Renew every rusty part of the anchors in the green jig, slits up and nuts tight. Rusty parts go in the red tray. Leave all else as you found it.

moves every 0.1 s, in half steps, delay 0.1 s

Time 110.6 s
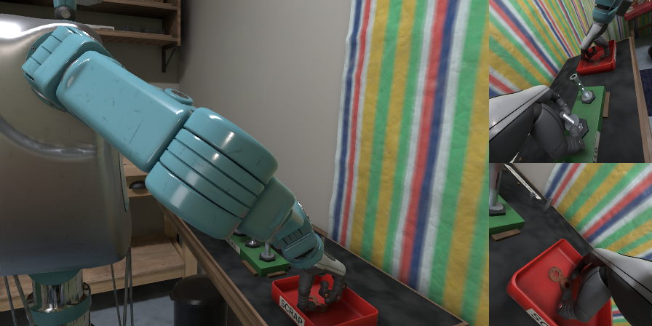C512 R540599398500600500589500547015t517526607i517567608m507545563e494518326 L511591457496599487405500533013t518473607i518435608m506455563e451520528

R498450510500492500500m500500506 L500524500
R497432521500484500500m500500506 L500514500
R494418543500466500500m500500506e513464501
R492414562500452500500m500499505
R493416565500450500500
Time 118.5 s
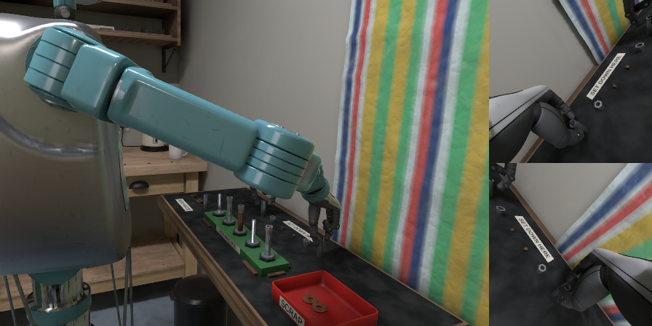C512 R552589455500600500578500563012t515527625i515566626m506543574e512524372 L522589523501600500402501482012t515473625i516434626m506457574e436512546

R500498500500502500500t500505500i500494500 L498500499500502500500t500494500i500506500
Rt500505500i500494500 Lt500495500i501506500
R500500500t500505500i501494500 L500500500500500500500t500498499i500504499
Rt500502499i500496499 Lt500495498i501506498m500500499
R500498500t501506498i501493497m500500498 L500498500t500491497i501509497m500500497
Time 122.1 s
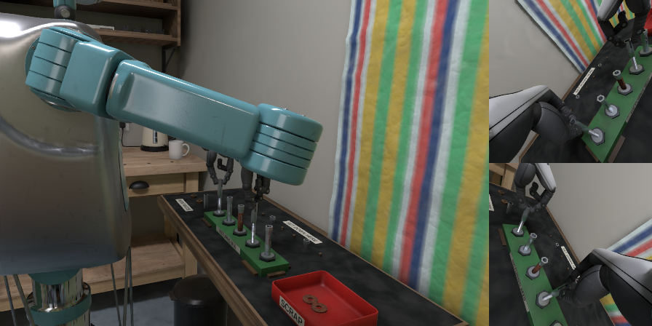C512 R511569457499600500562501578002t515534624i516557625m507545563e513518366 L488569508500600500401500488002t516465625i516442625m506455562e415503558

R500536500 L500536500
R500544500 L498542499
R500542500 L498540499
R498534499 L500534500
R500522500501500498500e498506499 L500524500e505506498
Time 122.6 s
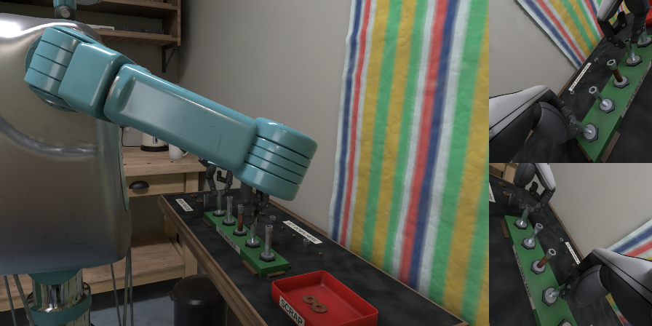C512 R511579457499600499562501578002t515534624i516557625m507545563e511524366 L488579508500600500401500488002t516465625i516442625m506455562e416508557

R500512500 L500514500
R500504500
hold
R500500500
hold
Rt501508498i501492498 Lt501491498i501508498
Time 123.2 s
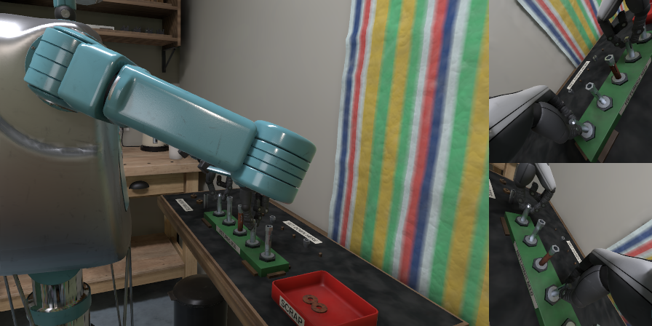C512 R511581457500600500562500578002t515534624i516557625m507545563e511524366 L488581508500600500401500488002t516465625i516442625m506455562e417508557

Rt500503499i500497499 Lt500497499i500503499
Rt500499500i500501500 Lt500501500i500499500
Rt500499500 Lt500502500
R500498500t500498500i500502500 L500498500t500502500i500498500
R500488500t500498500i500502500 L500488500t500502500i500498500
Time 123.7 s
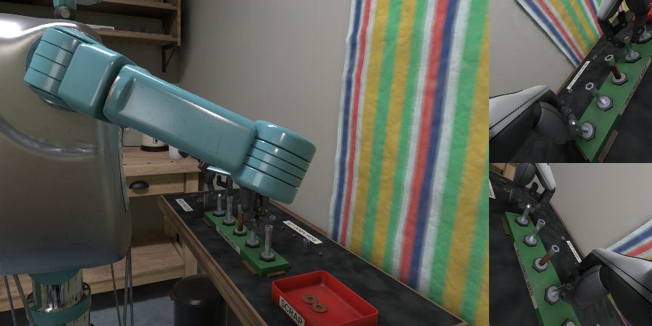C512 R511581457500600500562500578005t515532624i516559626m507545563e511524366 L488581508500600500401500488005t516468625i516440626m506455562e417508557

R500476500t500494500i499507500m500500502 L500474500t500505500i499495500m500500502
R500460500i499507500 L500460500t500506500i499494500
R502452501m500499507 L502454501m500501507
R514462504t500499500m500499504 L517464501500502500500m500503506
R531480510499504502500m500497505 L537480501m500501507
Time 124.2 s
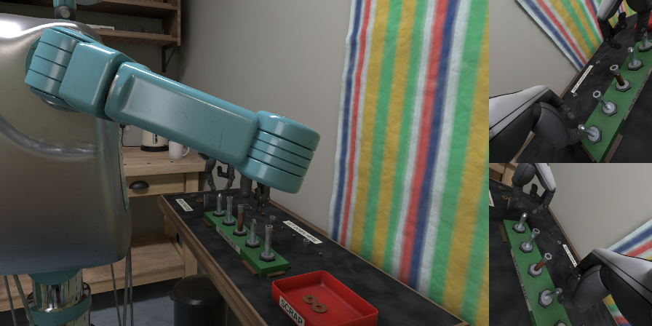C512 R511572457500600500562500579014t515526624i515566626m507544567e513520366 L488572508501600500401501488014t515473625i515433626m506456567e416505558

R563494520499508502500m500499504 L571494504500504500500m500500505
R592502531500512500500e507486527 L603502505500508500500e569490470
R609516536500514500500e506492540 L621512504500510500500m500500502e583494458
R615530537501514498500m500501502e503504547 L625526504500510500500m500500502e585508448
R600550532501512498500e497518549 L610548504501508498500e575528446
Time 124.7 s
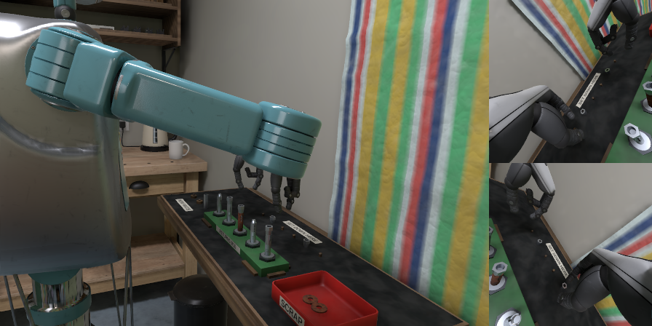C512 R535574465499600499570501571013t515526624i515567626m507543572e514518375 L515573509499600500400499495014t515474625i515433626m507457573e434503549

R577566524501510498500e492526547 L586566504501506498500e562540447
R544572514m499501501 L551574503e539544458
R517568506501502498500 L522572501e520542472
R502560501 L504562500
R500546500m500500501 L500548500
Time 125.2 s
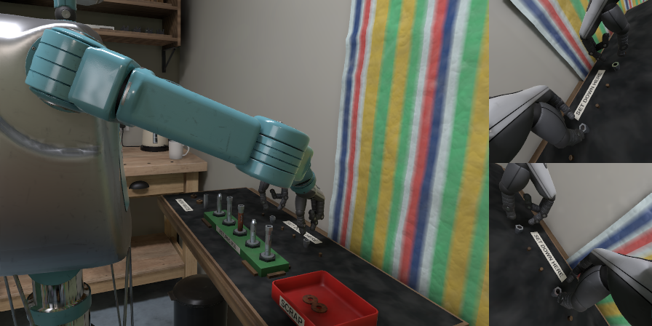C512 R546591468499600500573501568014t515526624i515567626m506544574e512525383 L528591510500600500400500498014t515474625i515433626m507457574e444513539

R499532502 L500534500
R500518500 L500520500
R500508500
L500502500
hold
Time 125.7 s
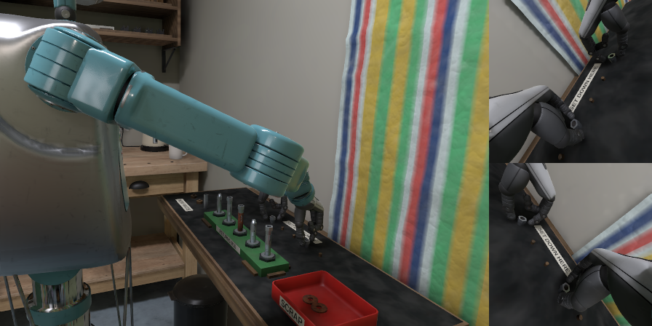C512 R546596469500600500573500568014t515526624i515567626m506543574e511527384 L528596510500600500400500498014t515474625i515433626m507457574e444516537

hold
R498500499500496500500t500503500i500496500 L498500499500494500500t500496500i500504500
R499500497500494500500t500506500i500493500 L497500501500486500500t500494500i501507500
L499500502t500494500
R500500500t500505500i501493500 Lt500494500i501507500
Rt500505500i501493500 L500500500t499494500i500507500
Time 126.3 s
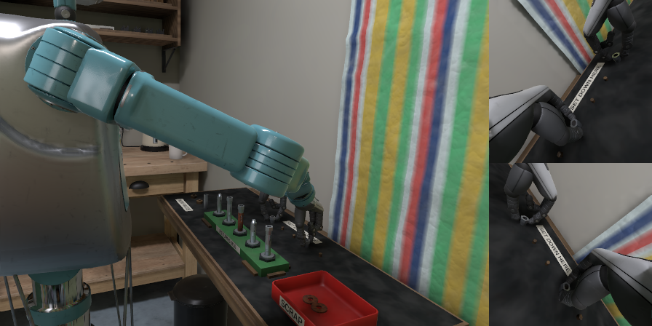C512 R546596468500600500571500570006t515531625i515561626m506543574e511527383 L528595510500600500400500492006t516469625i516439626m507457574e444517537

R499498502t500501499i500496499 L500498500t500497499i500504499
R500488500t501505498i501493497m500500499 L500488500t500494498i501507497m500500498
R500472500500498500500t501509497i502490496m500500497 L500474500t501490496i502511495m500500497
R496446498500492500500t501511497i502489496 L498450499500498500500t502489496m500500497
R488426497500480500500t501512497m500500497 L491428500500494500500t502487496i502511496m500500497e493456521
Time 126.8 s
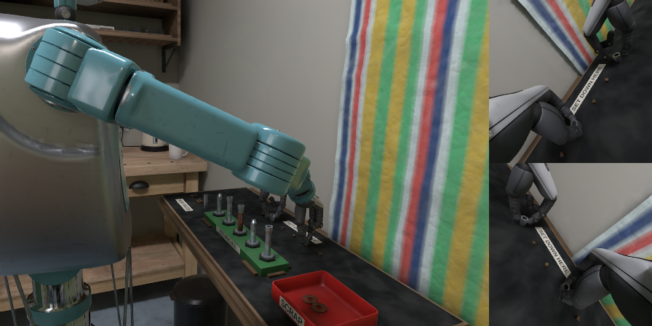C512 R546593468500600500571500570004t515532624i516558626m506544573e511526383 L528593510500600500400500492004t515468625i516441626m507457573e444516538

R481416494500462500500m500500497 L472418498500482500500m500500497e482450529
R475416491499444502500m500500497 L450418499500466500500t501488497i502511497m500500497
R469430490499434502500t501511497m500500497 L427430497499450502500m500500497
R467448490500432500500 L409446496499438502500
R467472490500430500500m500500497 L402468497500434500500m500500497e483492514
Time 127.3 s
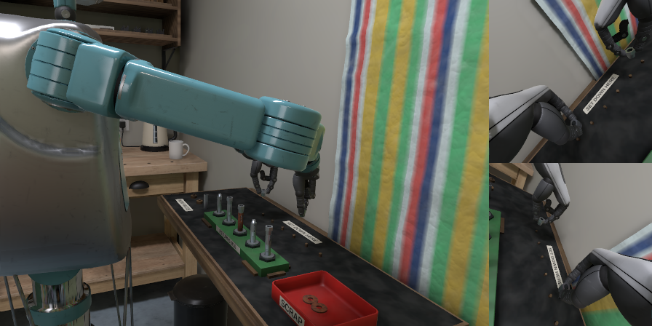C512 R541573467500600500539500592004t515532624i516558626m506544569e515515375 L518573509500600500405500469003t515467624i516441626m507456568e438505545

R469490490499430502500 L401488497502432501500e493502506
R469498490499430502500 L405502496501434503500m500500497e501512498
R467502490500428500500t502511497m500500497 L413508498501440503500
R467502490500428500500 L435512497501456503500
R467500490500430500500 L460518497499472502500m500499498
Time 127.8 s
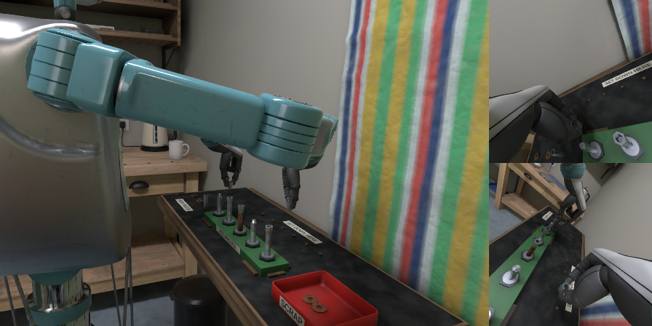C512 R532569464500600500476500597004t515532624i516558626m506544566e515515375 L493569509501600500438501421003t515467624i516441626m507456565e435507547

R467500490500430500500m500501498 L481518498499486502500
R467502490500430500500e498498543 L494512499
R467500490498430499500e498492548
R469500490498430499500e497492551 L500502500
R469500490498430499500e494494552
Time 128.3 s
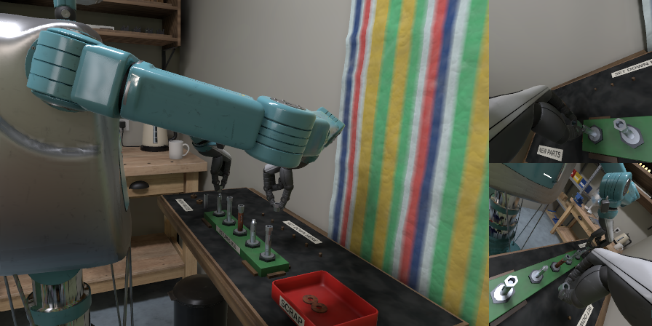C512 R523569461500600500419500558004t515532624i516558626m506545562e514515388 L487572508500600500449500414003t515467624i516441626m507455563e436510546

R469500490500430500500e491494549
R467502490500430500500e490494546
R467506490498432499500
R468512492498434499500
R471516491500438500500
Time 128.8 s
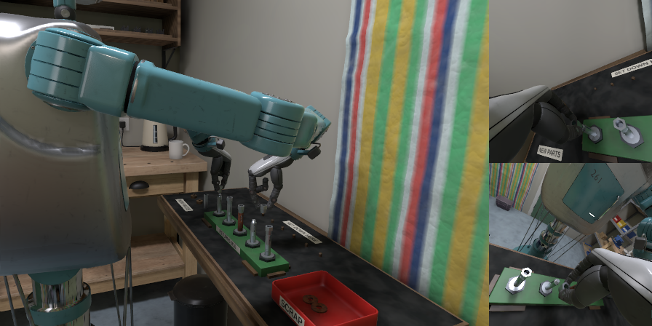C512 R515570458501600500400501504004t515532624i516558626m506545562e512514397 L487572508500600500449500414003t515467624i516441626m507455563e436510546

R477516492500452500500
R486510496500470500500
R494506499498486499500
R498502499
hold
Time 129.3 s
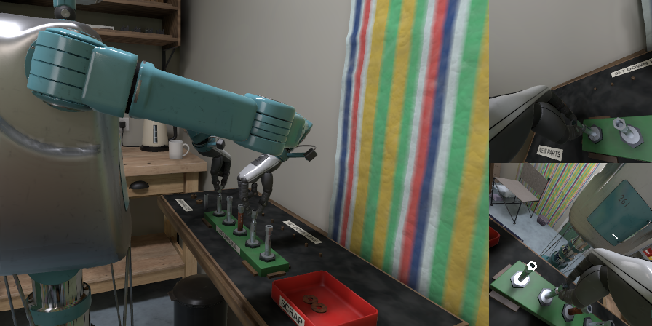C512 R510573457500600500406501467004t515532624i516558626m506545562e510515403 L487572508500600500449500414003t515467624i516441626m507455563e436510546

hold
L501502498
R502502501 L503504499
R502504501 L501506498
R500506500 L500506500
